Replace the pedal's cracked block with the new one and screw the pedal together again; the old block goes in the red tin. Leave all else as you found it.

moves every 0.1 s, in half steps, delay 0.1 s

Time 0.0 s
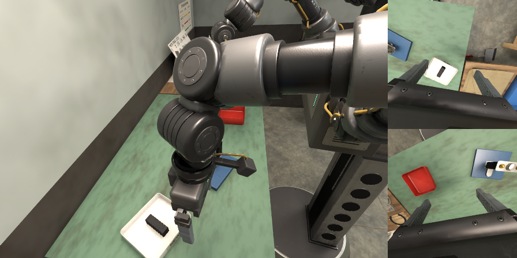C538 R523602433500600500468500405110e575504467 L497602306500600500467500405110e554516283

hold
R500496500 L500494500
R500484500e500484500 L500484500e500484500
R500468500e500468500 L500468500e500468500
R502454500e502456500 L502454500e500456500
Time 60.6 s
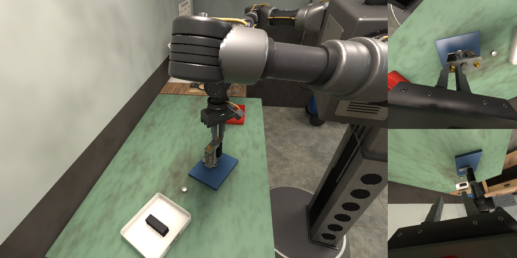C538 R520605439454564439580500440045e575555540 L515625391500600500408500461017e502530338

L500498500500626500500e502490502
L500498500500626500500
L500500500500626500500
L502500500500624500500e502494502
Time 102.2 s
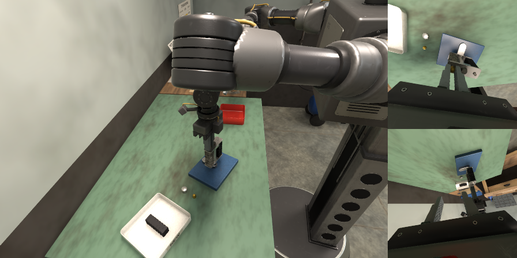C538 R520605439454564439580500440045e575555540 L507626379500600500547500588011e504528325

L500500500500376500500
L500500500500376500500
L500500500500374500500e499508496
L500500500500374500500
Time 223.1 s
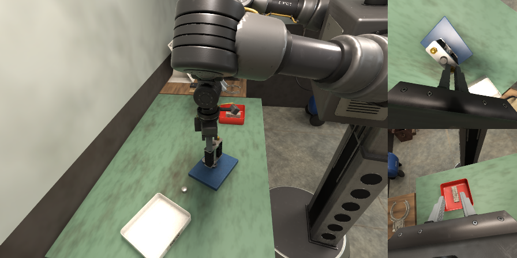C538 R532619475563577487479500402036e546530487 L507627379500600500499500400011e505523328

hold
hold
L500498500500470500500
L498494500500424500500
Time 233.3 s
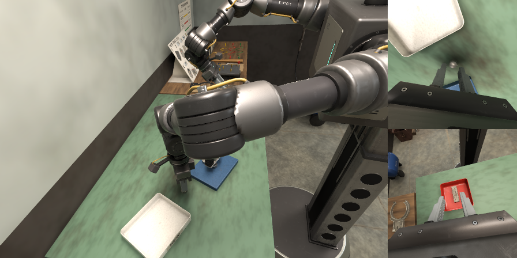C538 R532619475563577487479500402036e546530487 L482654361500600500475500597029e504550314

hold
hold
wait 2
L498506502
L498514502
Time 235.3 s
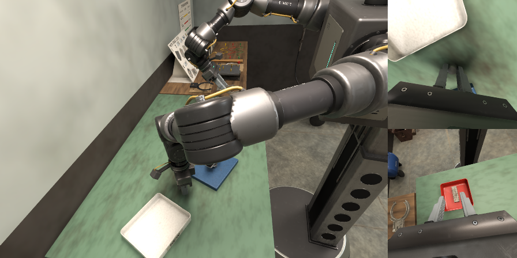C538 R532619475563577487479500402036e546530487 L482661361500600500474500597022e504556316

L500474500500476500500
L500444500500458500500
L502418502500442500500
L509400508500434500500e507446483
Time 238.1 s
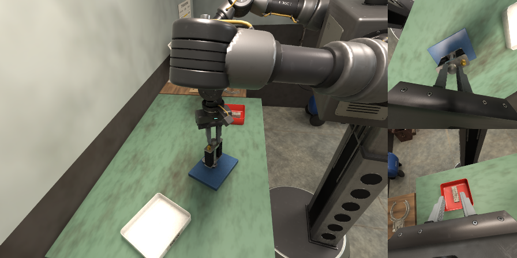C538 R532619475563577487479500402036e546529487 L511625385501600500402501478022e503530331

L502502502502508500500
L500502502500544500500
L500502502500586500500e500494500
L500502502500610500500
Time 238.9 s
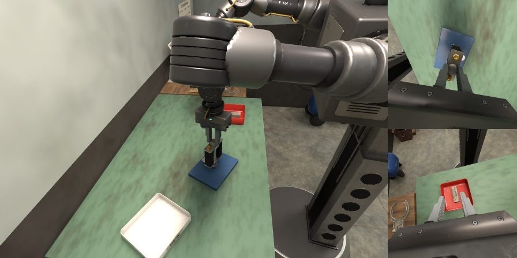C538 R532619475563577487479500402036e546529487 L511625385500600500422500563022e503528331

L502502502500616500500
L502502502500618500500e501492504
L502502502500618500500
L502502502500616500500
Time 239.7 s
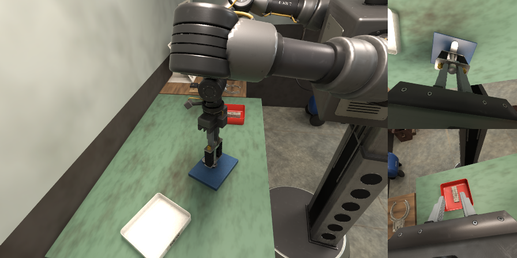C538 R532619475563577487479500402036e546529487 L511625385500600500567500574022e503526333

L502502500500616498500
L502502500500616500500
L502502500500616500500e501494504
L502502500500616498500
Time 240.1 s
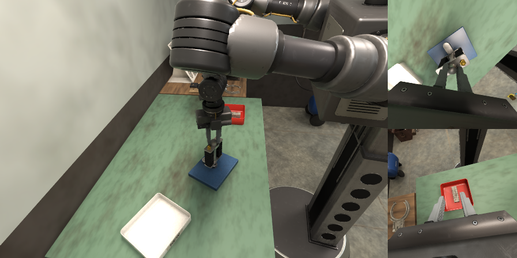C538 R532619475563577487479500402036e546530487 L511625385500600500600500503022e503525333

L502502500500616498500
L502502500500616498500e502494502
L502502500500616498500
L502502500500616500500
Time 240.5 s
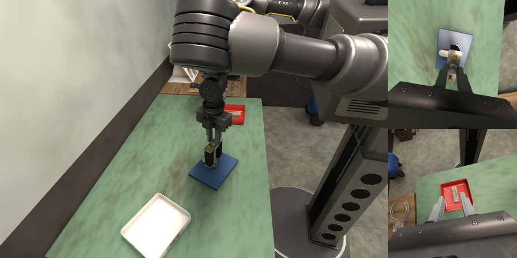C538 R532619475563577487479500402036e546530487 L511625385500600500571500429022e504523334

L502502500500608500500
L502502500500570500500e501494504
hold
hold
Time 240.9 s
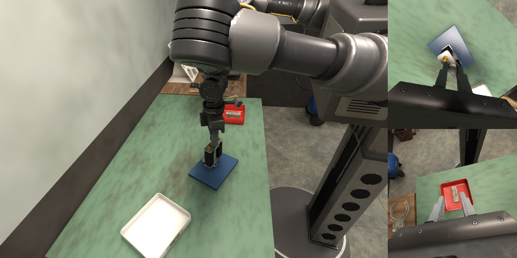C538 R532619475563577487479500402036e546529487 L511625385500600500508500400022e504522334

hold
L500500500500500500500
hold
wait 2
L500500500500500500510
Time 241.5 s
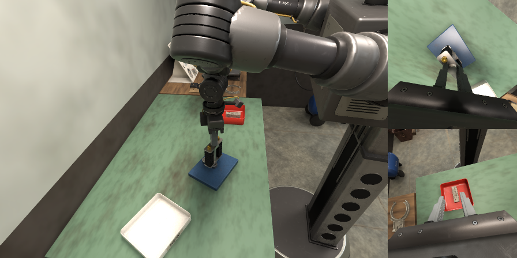C538 R532619475563577487479500402036e546530487 L511625385500600500506500400022e504521334

L500500500500500500506
hold
hold
hold
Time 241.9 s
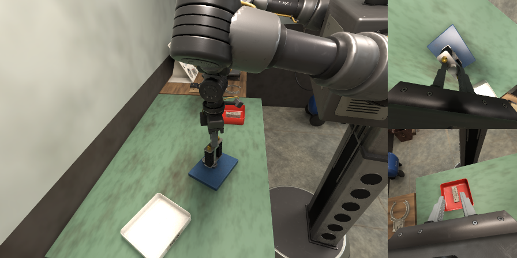C538 R532619475563577487479500402036e546529487 L511625385500600500506500400028e504521334

L500492500
L500484500500496500500
L500484502500462498500
L500492502500420498500
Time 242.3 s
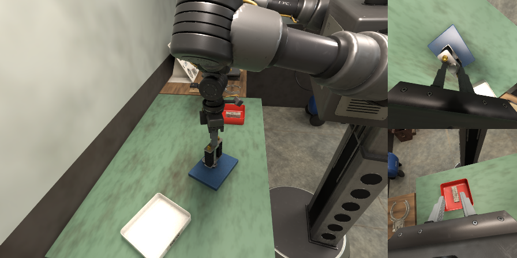C538 R532619475563577487479500402036e546529487 L511623385500600500509500400028e505520334

L500498500498392500500
L500500498498386500500e500502502
L500500500500386500500
L500500500500384500500
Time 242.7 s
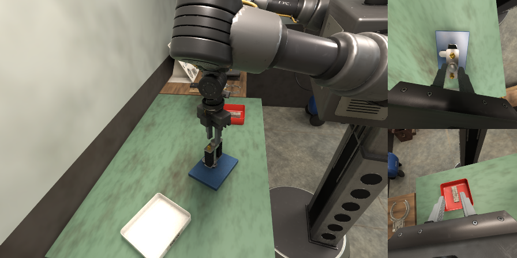C538 R532619475563577487479500402036e546530487 L511623385500600500573499432028e504521333

L502500500500384500500
L500500500500382500500e500504502
L500500500500384502500
L500500500500386502500
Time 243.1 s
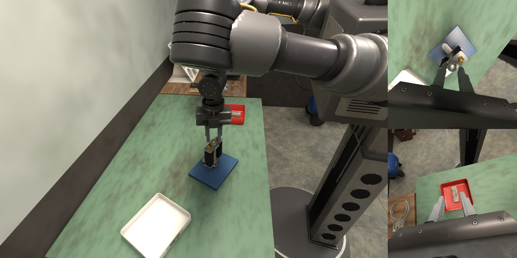C538 R532619475563577487479500402036e546529487 L511623385501600500600499506028e504523332

L502500500500384500500
L500500500500384500500e498504498
L500500500500384500500
L500500500500384500500
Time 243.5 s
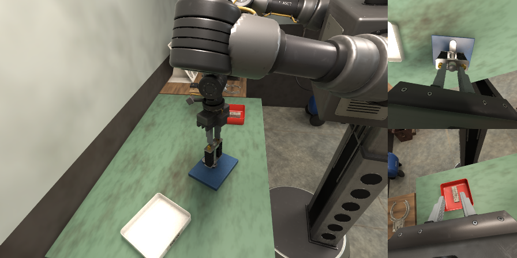C538 R532619475563577487479500402036e546529487 L511623385500600500564500577028e504524332

L502500500500384500500e499506496
L500500500500386500500
L500498500500384500500
L500500500500384500500e498506498
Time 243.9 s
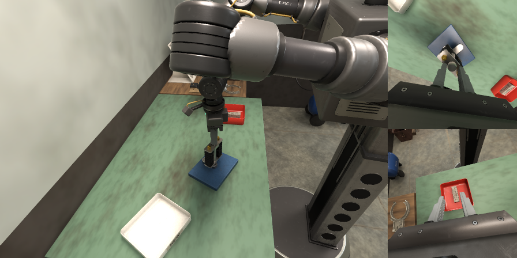C538 R532619475563577487479500402036e546530487 L511623385500600500489500599028e504525331

L502500500500384500500
L502500500498384500500
L500500500500384500500e500502500
L500500500500386500500
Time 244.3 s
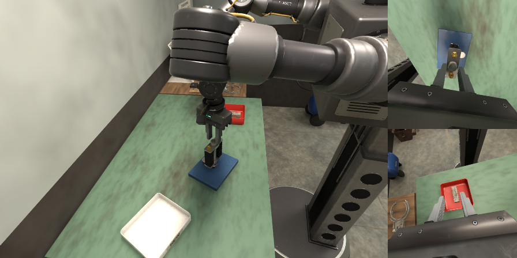C538 R532619475563577487479500402036e546529487 L511623385500600500420500560028e503527331

L500500500500384500500
L500500500500386500500
L500506500500422500500
L502516500500464500500e497508504
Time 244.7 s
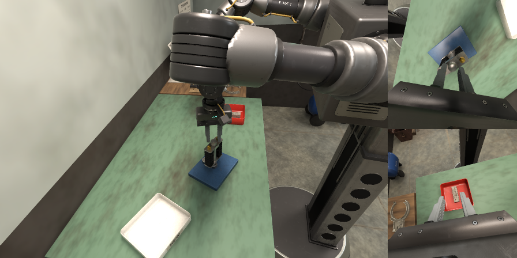C538 R532619475563577487479500402036e546530487 L511623385500600500401500486028e503528331

L502514500
L500506500
hold
hold
L500500500500500500472
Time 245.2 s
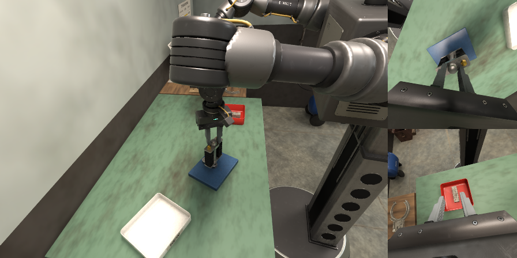C538 R532619475563577487479500402036e546530487 L511625385500600500402500478028e503529331

hold
hold
L502500500
L502500500500518500500
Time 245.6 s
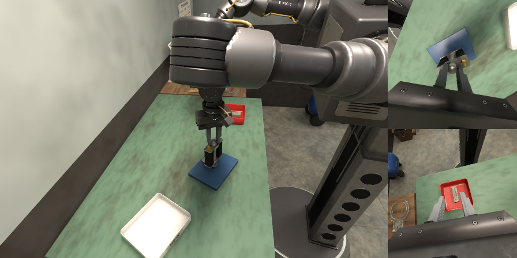C538 R532619475563577487479500402036e546530487 L511625385500600500402500478022e503529331

L502500500500558500500
L502500500500596500500
L502500500500612500500e501492504
L502500500500616500500
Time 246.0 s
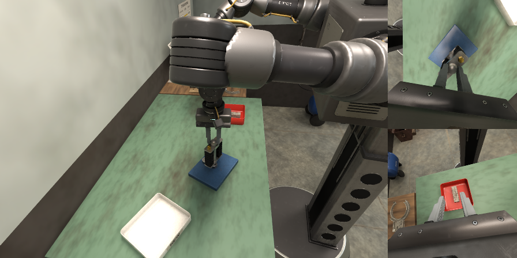C538 R532619475563577487479500402036e546530487 L511625385500600500403500523022e503529331

L502500500500616500500
L502500500500616500500e501494504
L502500500500616500500
L502500500500616500500
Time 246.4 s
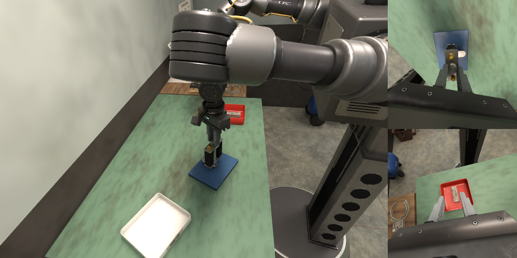C538 R532619475563577487479500402036e546529487 L511625385500600500450500587022e503528332

L502500500500616500500e503492507
L502500500500616500500
L502500500500616500500
L502500500500616500500
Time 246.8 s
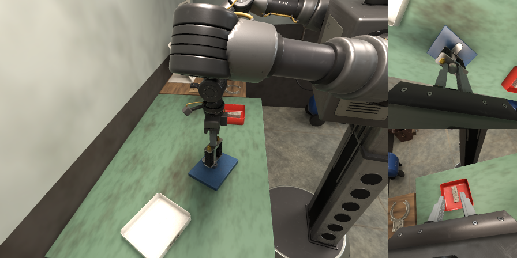C538 R532619475563577487479500402036e546530487 L511625385500600500528500596021e503526332

L502500500500616500500e503492509
L502500500498614500500
L502500500498616500500
L502500502500616500500
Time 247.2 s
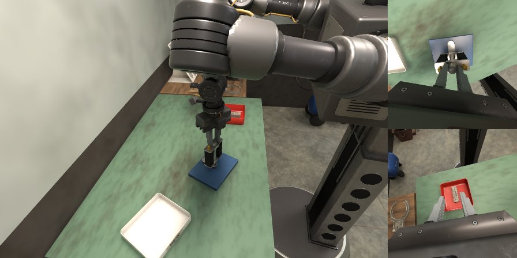C538 R532619475563577487479500402036e546529487 L511625385500600500589500546021e503525333

L502500502500618500500e501492504
L502500502500618500500
L502500502500616500500e501492504
L502500502500614500500
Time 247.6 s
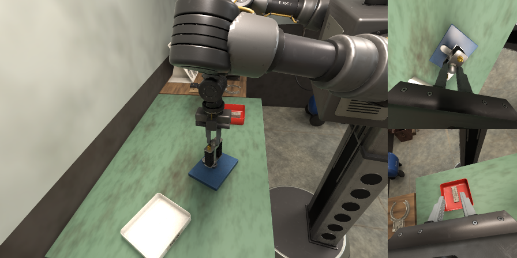C538 R532619475563577487479500402036e546530487 L511625385500600500594500466021e504524334

L502500500500616498500e503490507
L502500500500616498500
L502500500500614498500
L502500500500598500500
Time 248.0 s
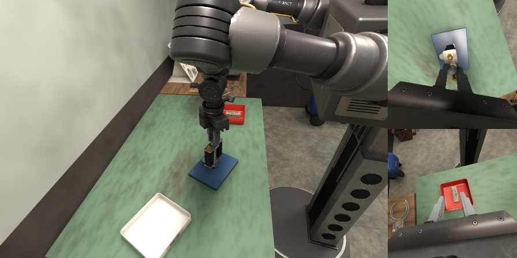C538 R532619475563577487479500402036e546529487 L511625385500600500541500409022e504522334

L502500500500558500500
hold
hold
hold
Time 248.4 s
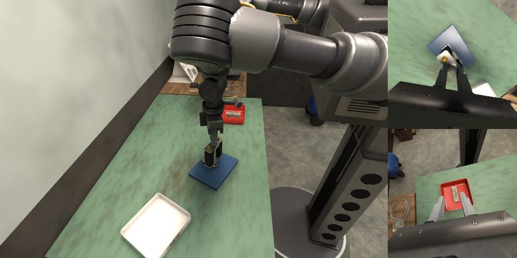C538 R532619475563577487479500402036e546529487 L511625385500600500506500400022e504522334

L502500500500500500510
L502500500500500500506
hold
hold
L500496502
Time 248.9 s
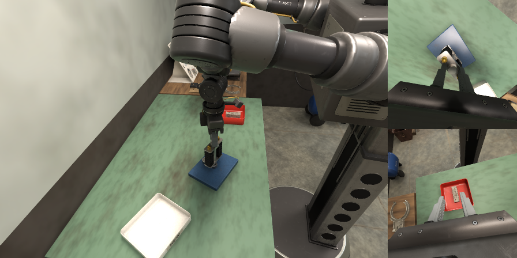C538 R532619475563577487479500402036e546529487 L511625385500600500506500400028e504522335

L500488500
L500482500500482500500
L500488500500442500500e504490499
L500496500500404500500e502496500
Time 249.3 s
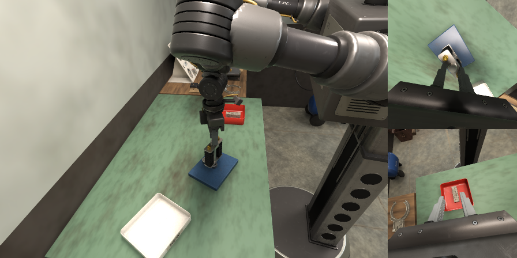C538 R532619475563577487479500402036e546529487 L511623385500600500514500401028e505520334

L500500500500386500500
L500500500500384500500
L500500500500384500500
L500500500500386500500e498504498
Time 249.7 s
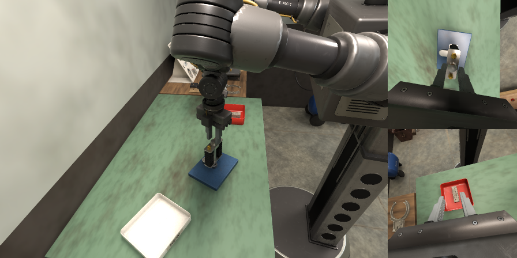C538 R532619475563577487479500402036e546529487 L511623385500600500580500440028e505521334

L500500500500384500500
L500500500500384500500
L502500500500384500500e498506498
L500500500500384500500
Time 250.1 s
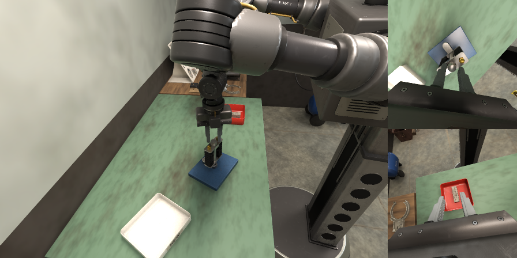C538 R532619475563577487479500402036e546530487 L511623385500600500599500516028e504522333

L500500500500384500500
L500500500500386500500e499506496
L502500500500386500500
L502498500500384500500
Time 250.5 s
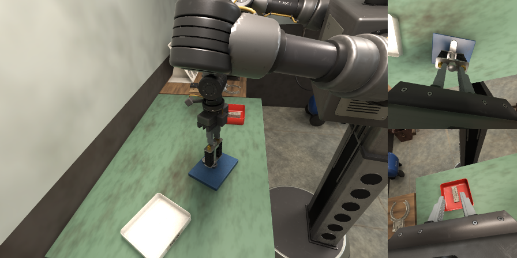C538 R532619475563577487479500402036e546530487 L511623385500600500556500583028e504524332

L500500500498384500500e498504500
L500500500498382500500
L500500500500386500500
L500500500500386502500e498504498
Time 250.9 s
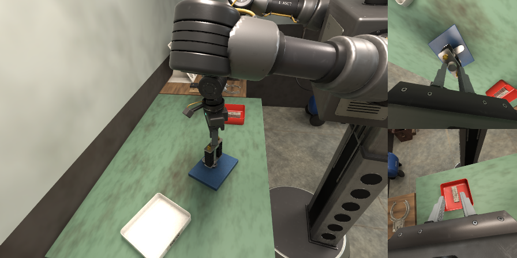C538 R532619475563577487479500402036e546529487 L511623385501600500478500598028e504525332

L500500498500384500500
L502500500500384500500
L502500500500384500500e500502500
L500500500500384500500
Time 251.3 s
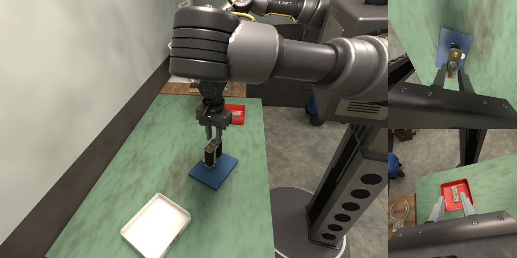C538 R532619475563577487479500402036e546529487 L511623385500600500414500552028e503526331

L500498500500384500500
L500502500500400500500
L500512500500444500500
L500518500500480500500
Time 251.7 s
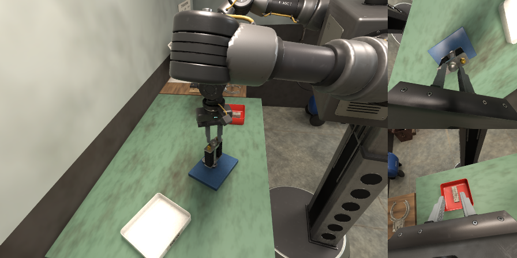C538 R532619475563577487479500402036e546529487 L511623385500600500402500482028e503527331

hold
hold
L502500500
L502500500
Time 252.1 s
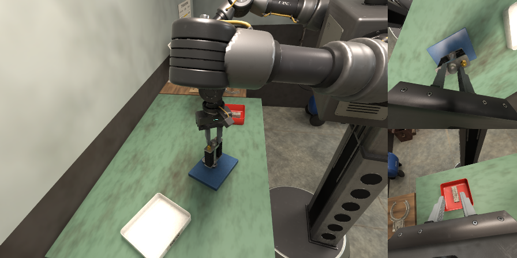C538 R532619475563577487479500402036e546529487 L511626385500600500402500478028e503530331

L500500500500500500472
hold
hold
hold
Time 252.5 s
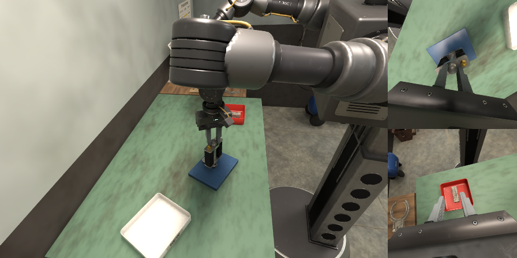C538 R532619475563577487479500402036e546529487 L511626385500600500402500478022e503530331

L502500500500504500500
L502500500500536500500
L502500500500580498500e502492502
L502500500500608498500
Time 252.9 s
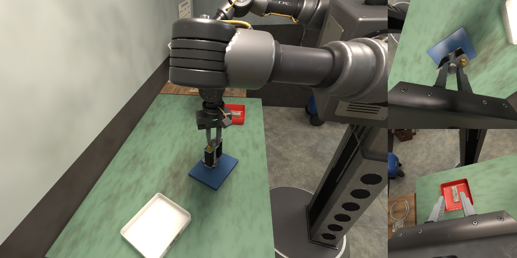C538 R532619475563577487479500402036e546529487 L511626385500600500400500494022e503530331

L502500500500616500500
L502500500500616500500e501492504
L502500500500616500500
L502500500500614500500
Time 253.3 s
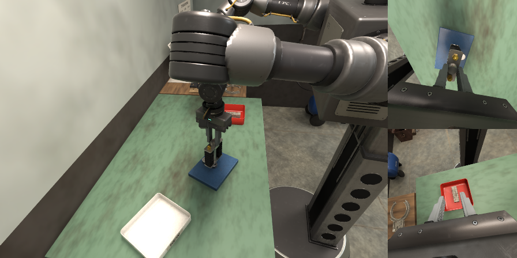C538 R532619475563577487479500402036e546529487 L511626385500600500427500568022e503528332

L502500500500614500500e502494502
L502500500500616500500
L502500500500618500500
L502500500500616500500e501494504
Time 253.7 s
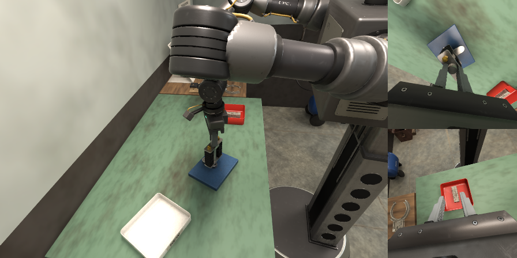C538 R532619475563577487479500402036e546530487 L511626385500600500498500600022e503527332

L502500500500616500500
L502500500500616500500e503490507
L502500500500616500500
L502500500500614500500
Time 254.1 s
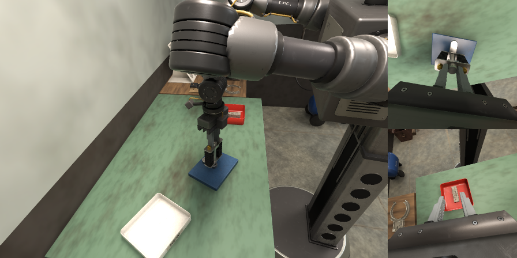C538 R532619475563577487479500402036e546530487 L511626385500600500572500570022e503525333

L502500500500616500500e501492506
L502500500500616500500
L502500500500616500500
L502500500500616500500
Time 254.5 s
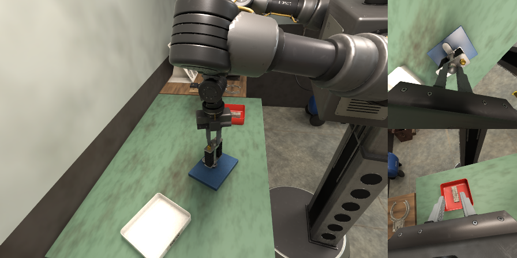C538 R532619475563577487479500402036e546529487 L511626385500600500600500496022e504523334

L502500500500616500500e503490507
L502500500500616500500
L502500500500616500500
L502500500500616500500
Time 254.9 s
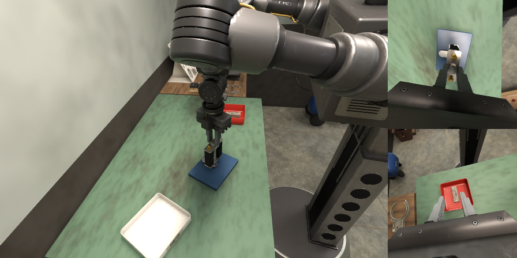C538 R532619475563577487479500402036e546530487 L511626385500600500566500425022e504522334

L502500500500614500500e503492509
L502500500500580500500
L502500500500536500500
hold
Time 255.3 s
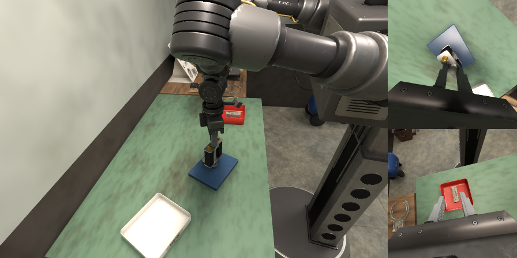C538 R532619475563577487479500402036e546529487 L511626385500600500507500400022e504521335

hold
L502500500500498500510
L502500500500498500506
hold
hold
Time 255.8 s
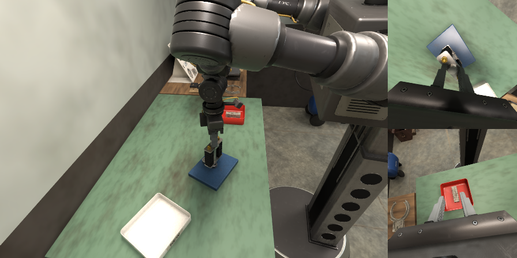C538 R532619475563577487479500402036e546530487 L511626385500600500506500400032e504521335

hold
hold
hold
L500490500
L500480502500498500500
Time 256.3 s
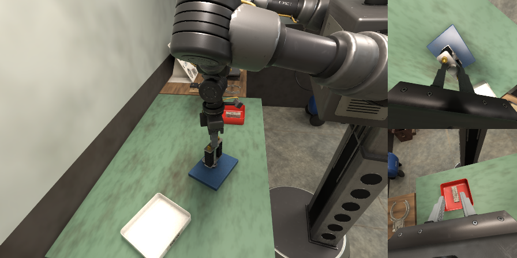C538 R532619475563577487479500402036e546529487 L511626385500600500506500400028e504521335

L500480502500464500500
L502490500500420500500
L500500498500392500500e499504496
L500502500500386500500
